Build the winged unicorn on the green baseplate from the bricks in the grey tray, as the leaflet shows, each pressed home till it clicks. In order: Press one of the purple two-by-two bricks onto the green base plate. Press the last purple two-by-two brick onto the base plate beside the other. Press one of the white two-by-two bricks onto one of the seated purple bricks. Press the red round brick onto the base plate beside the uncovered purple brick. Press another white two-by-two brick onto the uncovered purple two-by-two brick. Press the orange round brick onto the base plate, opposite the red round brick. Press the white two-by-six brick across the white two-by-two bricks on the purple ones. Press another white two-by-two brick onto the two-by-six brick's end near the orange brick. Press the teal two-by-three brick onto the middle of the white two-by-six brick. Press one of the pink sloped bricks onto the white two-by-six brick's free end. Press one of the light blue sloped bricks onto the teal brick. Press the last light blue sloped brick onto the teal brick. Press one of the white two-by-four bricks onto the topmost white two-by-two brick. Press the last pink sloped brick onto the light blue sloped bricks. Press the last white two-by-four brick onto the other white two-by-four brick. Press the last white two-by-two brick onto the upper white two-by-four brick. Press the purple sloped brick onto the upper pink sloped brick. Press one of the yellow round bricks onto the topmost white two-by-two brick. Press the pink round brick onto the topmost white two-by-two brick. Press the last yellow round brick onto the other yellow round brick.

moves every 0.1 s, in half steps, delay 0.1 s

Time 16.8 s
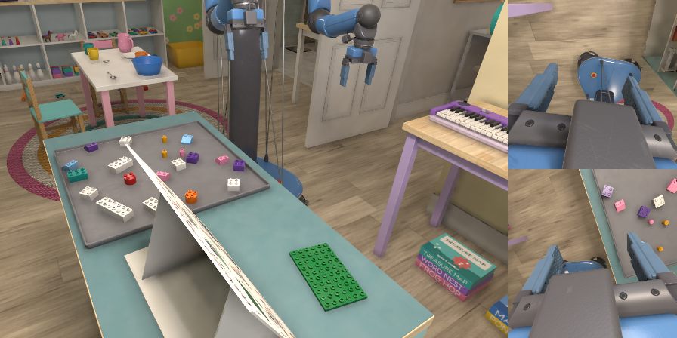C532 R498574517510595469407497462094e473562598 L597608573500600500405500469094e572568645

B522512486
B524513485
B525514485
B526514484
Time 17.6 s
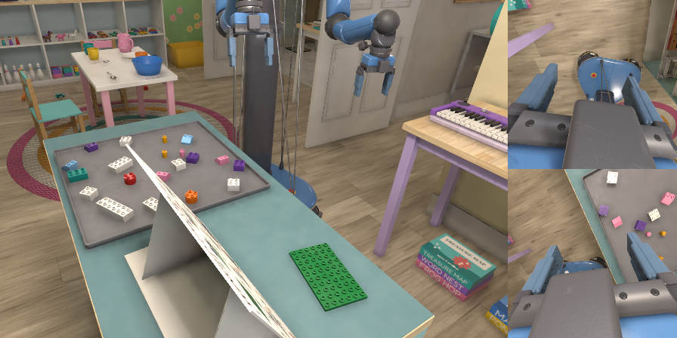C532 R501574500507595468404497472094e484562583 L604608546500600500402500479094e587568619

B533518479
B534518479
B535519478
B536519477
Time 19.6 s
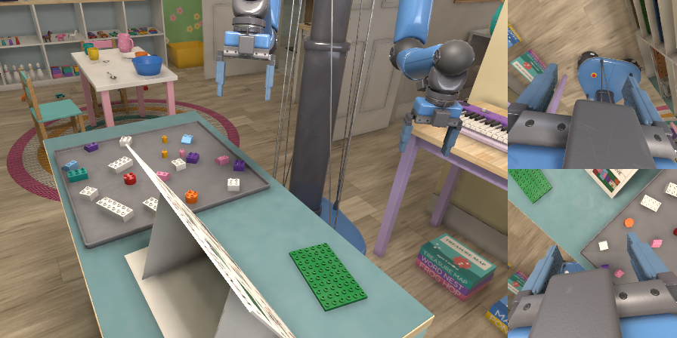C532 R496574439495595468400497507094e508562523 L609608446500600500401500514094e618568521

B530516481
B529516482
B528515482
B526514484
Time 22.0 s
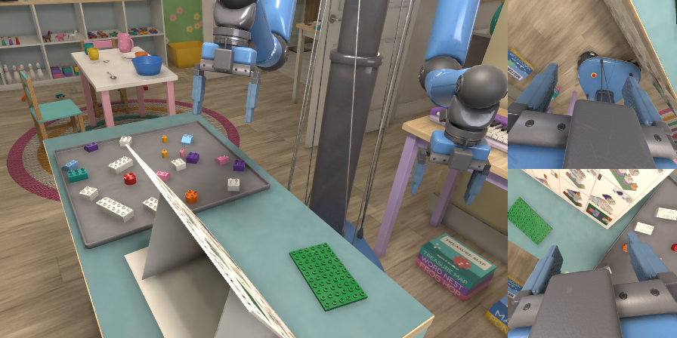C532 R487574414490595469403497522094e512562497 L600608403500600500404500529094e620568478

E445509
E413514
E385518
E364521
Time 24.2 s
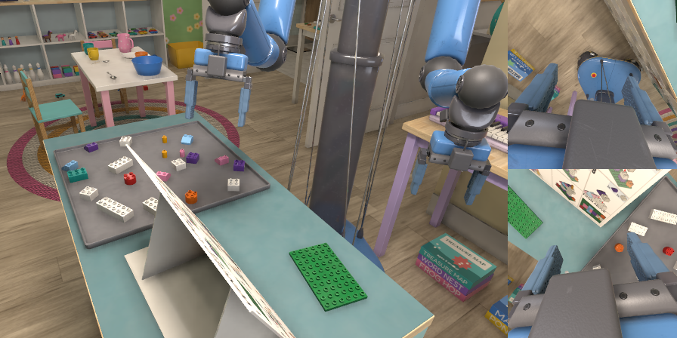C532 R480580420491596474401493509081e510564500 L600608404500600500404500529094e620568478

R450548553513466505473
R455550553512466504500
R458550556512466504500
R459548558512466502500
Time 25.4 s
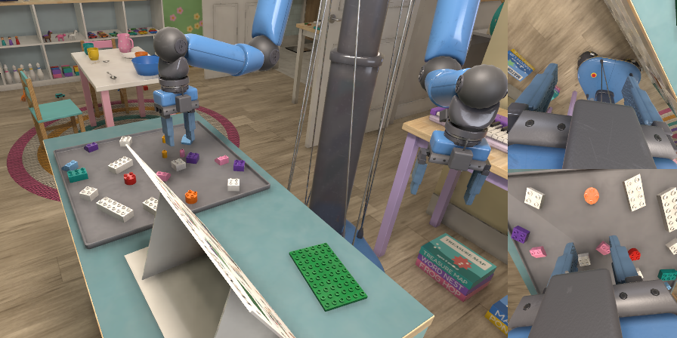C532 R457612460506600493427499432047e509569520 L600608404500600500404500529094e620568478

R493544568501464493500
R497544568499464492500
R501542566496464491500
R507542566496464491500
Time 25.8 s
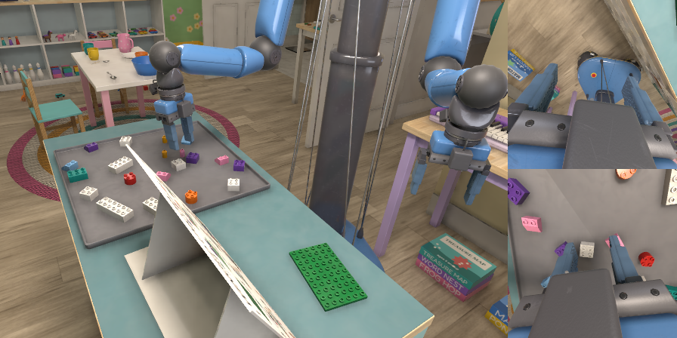C532 R455622475514599495448503414047e512570525 L600608404500600500404500529094e620568478

R511540565496464491500
R513536559494466491500
R515534552493470492500
R513526542493478494500
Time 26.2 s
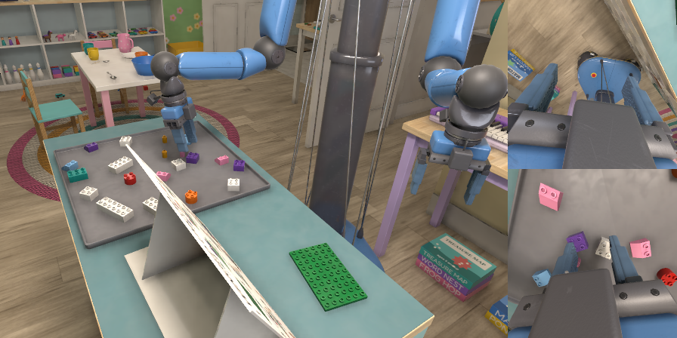C532 R458631488523597496473502404047e515571530 L600608404500600500404500529094e620568478

R509516529496484495500
R505508513
R502502504500498500500
R500500500
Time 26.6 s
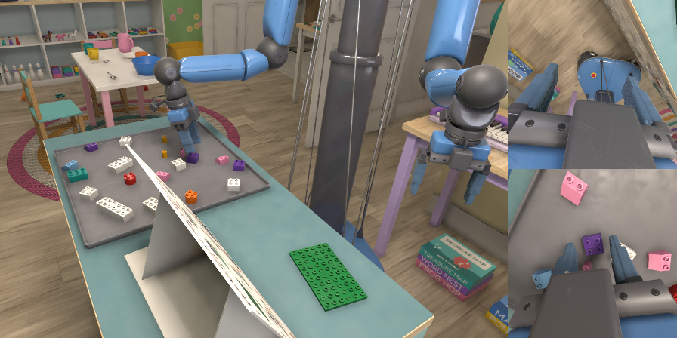C532 R460635494526596495483500401047e516571531 L600608404500600500404500529094e620568478

hold
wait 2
R498520501
R498542501
R498544501
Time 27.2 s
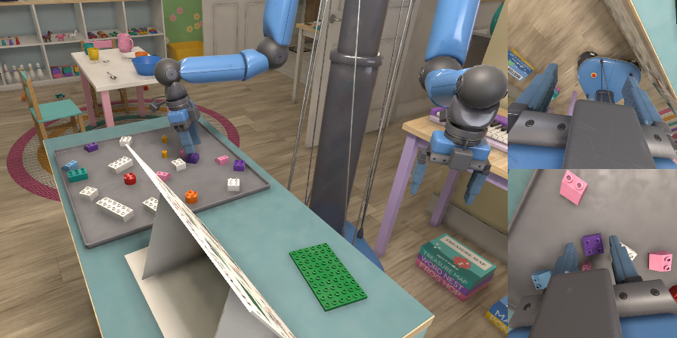C532 R460638494526596495483500402047e516571530 L600608404500600500404500529094e620568478

R496536502500498500500
R498526501
R498526501498500501460
R498524501498500501460
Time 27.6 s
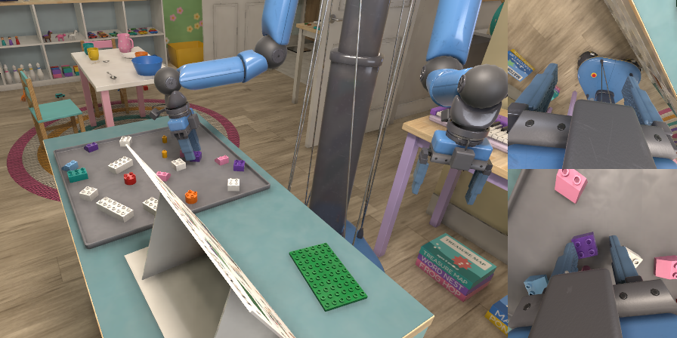C532 R459641494526597497483501401047e514571529 L601608404499600500404499529094e621568479

R498524501497500499460
hold
R498524496494498500460
R500524496494498500471
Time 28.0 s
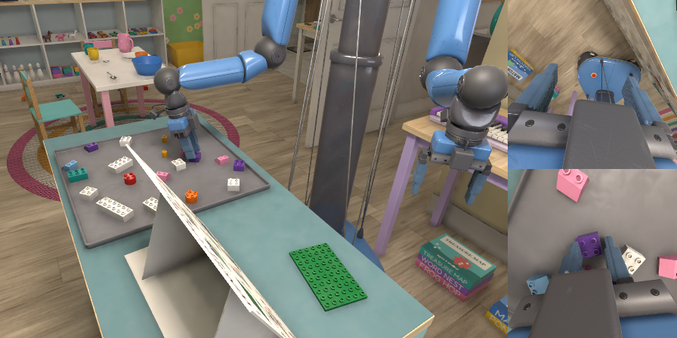C532 R459641495526597498482503402029e514571530 L600608404499600500404500530094e620568479

hold
hold
hold
hold
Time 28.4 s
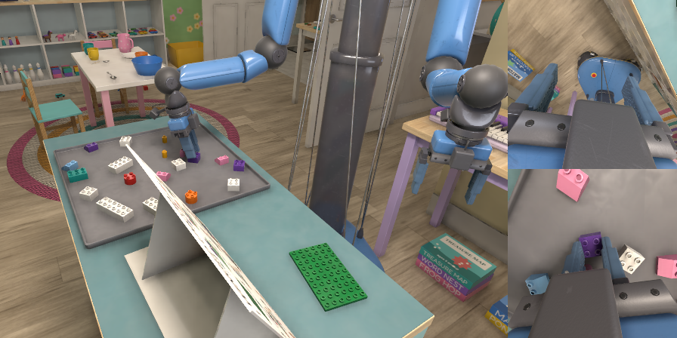C532 R459641494525597497483502401027e514571530 L600608404499600500404500529094e620568479

R495504498500500500500
hold
R497504499
hold
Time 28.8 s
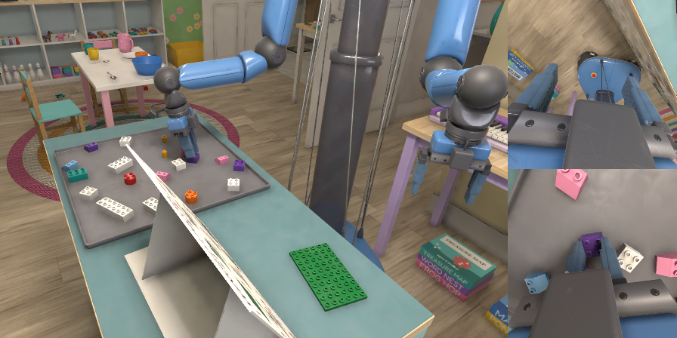C532 R458641494525597497484502401024e515571530 L600608404500600500404500529094e620568478

hold
R500500500
hold
hold
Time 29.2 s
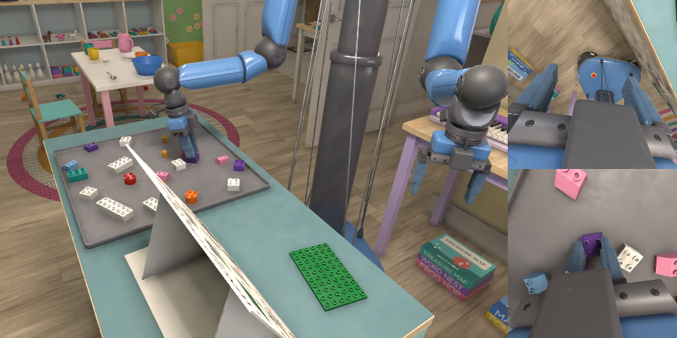C532 R458641494525597497483502401024e515571530 L600608404500600500404500529094e620568478

hold
hold
R500500500500500500523
hold
hold
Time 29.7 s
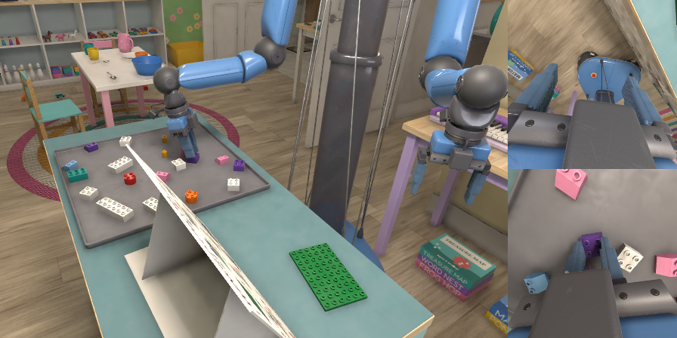C532 R458641494525597497483502401024e515571530 L600608404500600500404500529094e620568478

hold
hold
hold
R503500501498500501500
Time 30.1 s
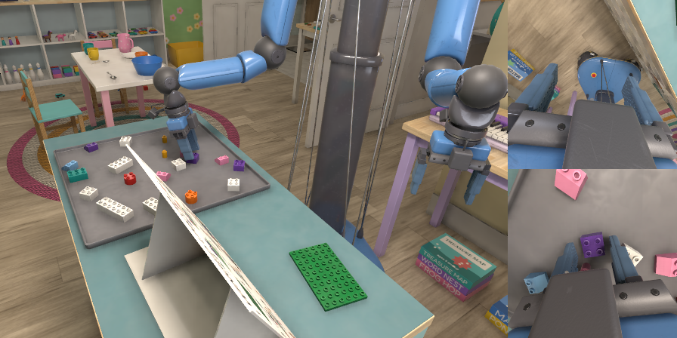C532 R458641494525597497483502401047e515571530 L600608404500600500404500529094e620568478

R504500500496500500500
R506490498
R504472498
R503464501
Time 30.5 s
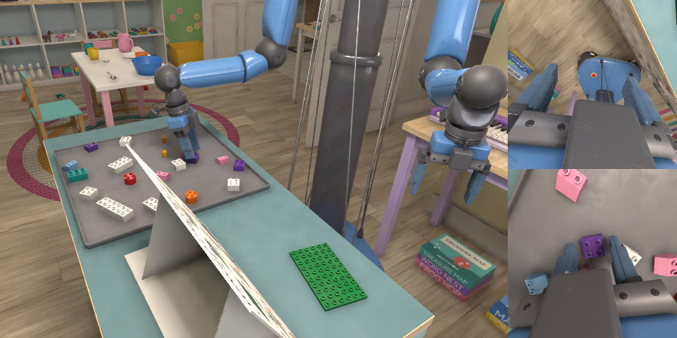C532 R459638494525597496483500401047e516571530 L600608404500600500404500529094e620568478

R501468502
R500478500
R500490500
hold
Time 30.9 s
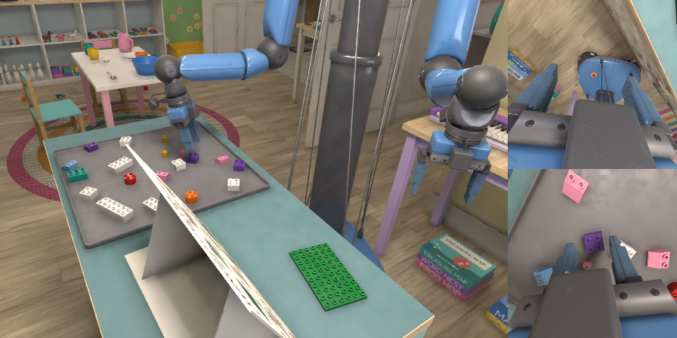C532 R459633494525597496483500401047e517571531 L600608404500600500404500529094e620568478

hold
R500514500
R500528500
R500538500
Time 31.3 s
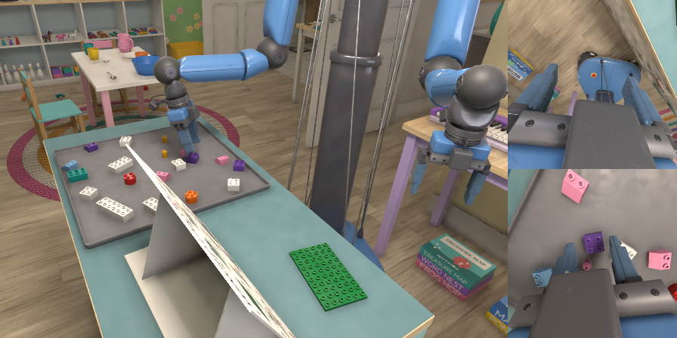C532 R459636494526597496483500401047e516571530 L600608404500600500404500529094e620568478

R500542500
R500536500
R500524500
R500512500
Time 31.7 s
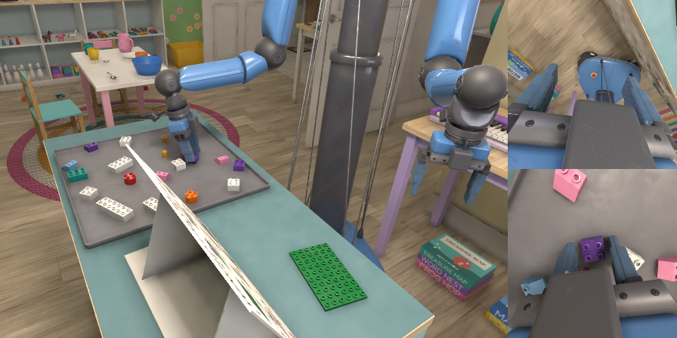C532 R459644494526597496483500401047e515571530 L600608404500600500404500529094e620568478

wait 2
R500498500500500500460
R500498500500500500460
R500500500500500500460
hold
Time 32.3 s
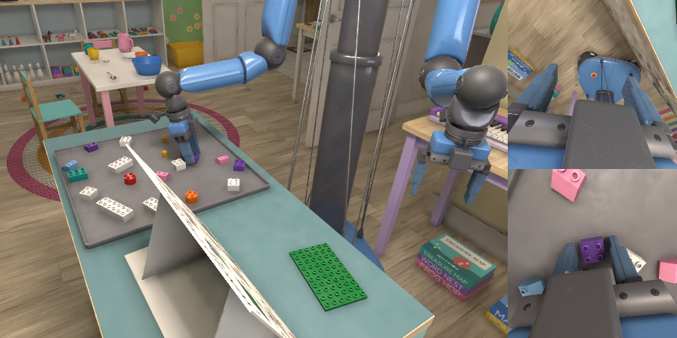C532 R459644494526597496483500401042e515571530 L600608404500600500404500529094e620568478

R500500500500500500460
R500498500500500500469
hold
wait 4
R500478500
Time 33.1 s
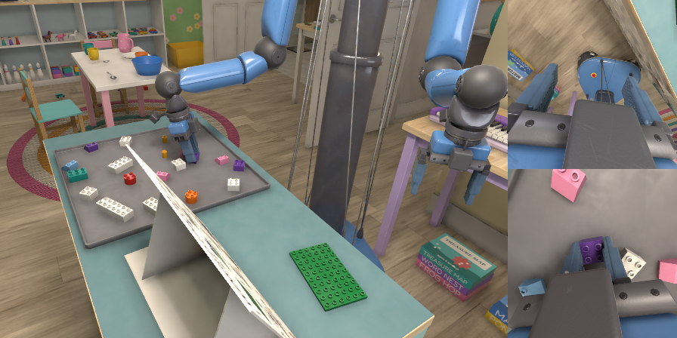C532 R459644494526597496483500401030e515571530 L600608404500600500404500529094e620568478

R503456497
R517448478500506500500
R535450453499514498500
R549460435499518498500
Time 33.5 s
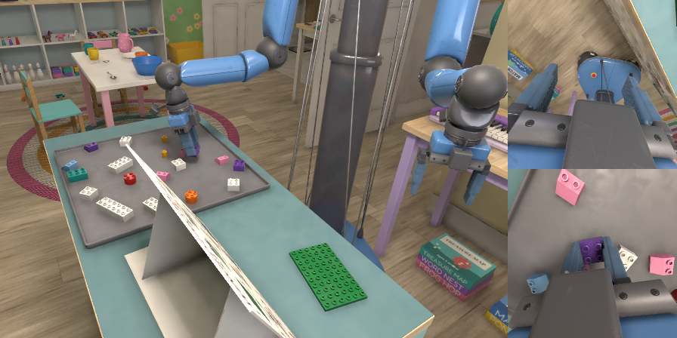C532 R462635490525597495480500402030e518571531 L600608404500600500404500529094e620568478

R557472423500520500500
R562478419500522500500
R561480417499522498500
R561482417499522498500
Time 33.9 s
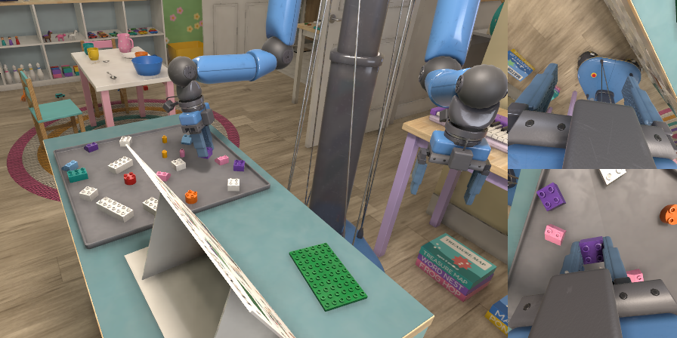C532 R473629475524597492467500406030e520571531 L600608404500600500404500529094e620568478

R559482418499520498500
R559482418497520499500
R560482415497522499500
R560480415499522498500
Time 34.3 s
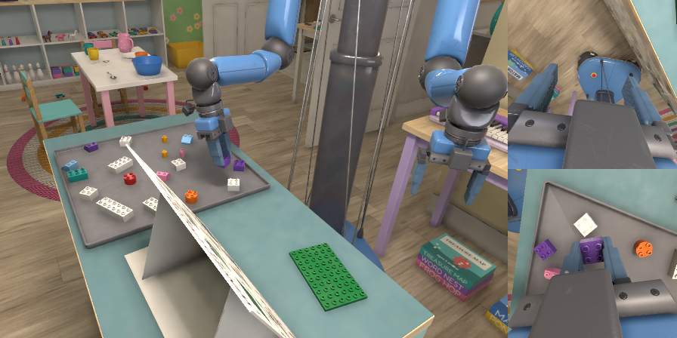C532 R488625455522597487451500413030e520571527 L600608404500600500404500529094e620568478

R561480417500522500500
R559482418500520500500
R559482416497520499500
R559482416497522499500
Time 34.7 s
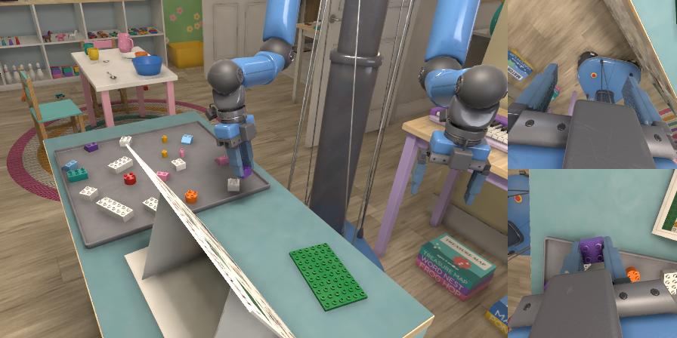C532 R501620436520597484437500422030e518570519 L600608404500600500404500529094e620568478

R559480418500522500500
R559480418500520500500
R561480417500520500500
R561480417499520498500
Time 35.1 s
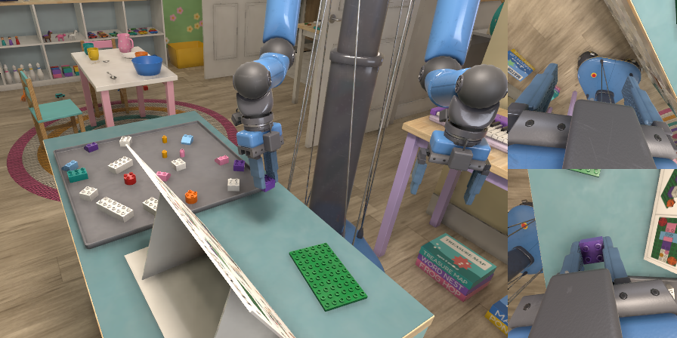C532 R515616418517597481425500433030e519567505 L600608404500600500404500529094e620568478

R560480419497520499500
R558482420498522501500
R557480418500522500500
R560480419500520500500
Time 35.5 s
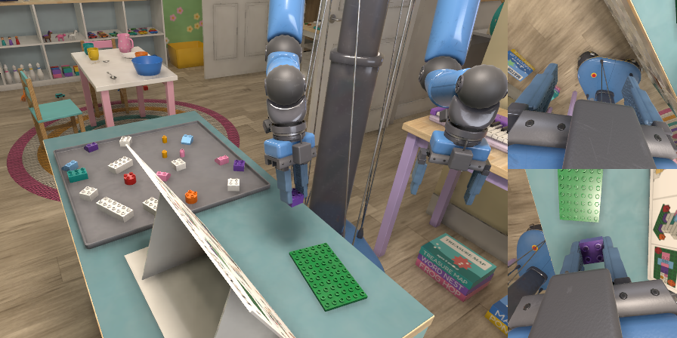C532 R528612400514597478415500447030e523560490 L600608404500600500404500529094e620568478

R560482419500520500500
R557486423498520501500
R550492432498518501500
R538506450499514498500
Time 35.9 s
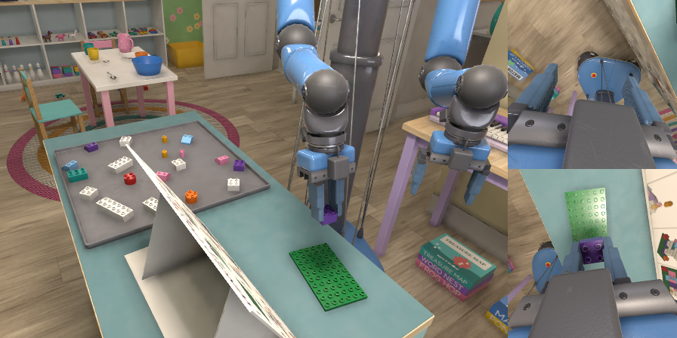C532 R540609384510597477409500459030e528551477 L600608404500600500404500529094e620568479

R523514467499510498500
R509510485
R501502497
hold
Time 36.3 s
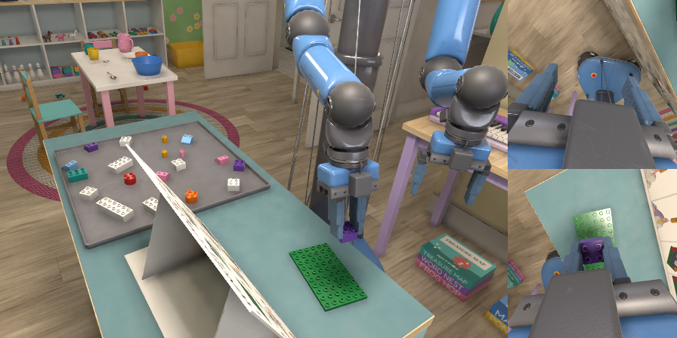C532 R546611376509597476406500466030e531543469 L600608403500600500404500529094e620568478

hold
hold
R500508500e501510502 L500508500e500510500
R500522500e501524502 L500522500e500524500
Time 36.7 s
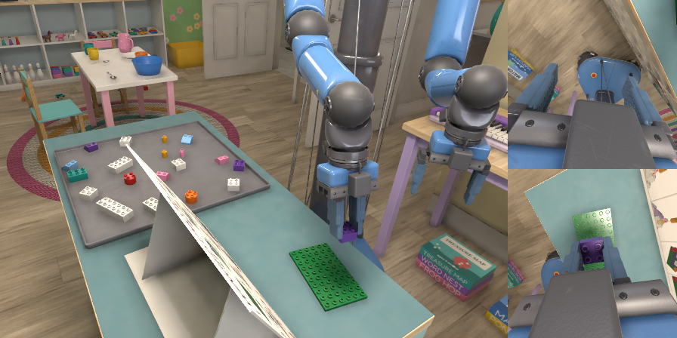C532 R546611376509597476406501466030e531544469 L600608404500600500404500529094e620569478

R500536500e501536502 L500536500e500536500
R500548500e502540499 L500546500e501540502
R500550500e502540499 L500550500e501542502
R500544500e502540499 L500546500e501542502
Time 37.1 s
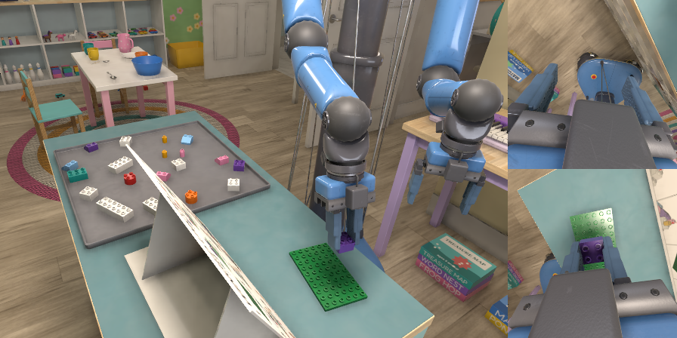C532 R546621376509597476406501466030e531552469 L600618404500600500404500529094e621577479

R500540500e500540500 L501542502e500540500
R501538502e501540502 L501538502e500540500
R501536502e501540502 L500536500e500540500
R500538500e500540500 L500536500e500540500
